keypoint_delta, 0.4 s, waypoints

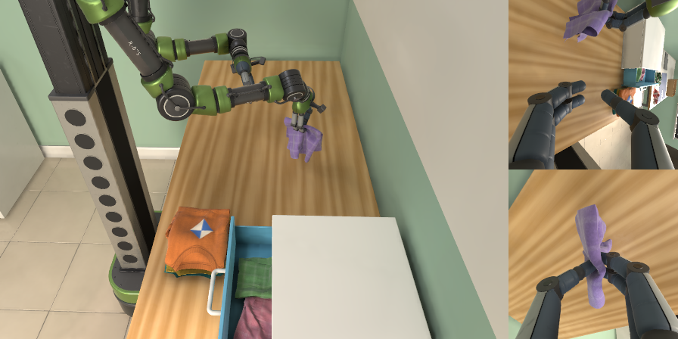R 160 807 1103, 8 99 11, -56 14 -82, 0, tips 0 -4 141, 12 8 144, -12 9 145. L -17 744 1194, 27 73 -63, -10 -63 -77, 22, tips 0 20 146, 12 -19 147, -12 -19 146. Base. Camera 1765, -1 67 74, 100 1 0

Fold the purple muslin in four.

R465566464538483531535491536t500513493i500489495m500487494 L500500500499497496500502503t500501500i500500500m500500500 B500500500
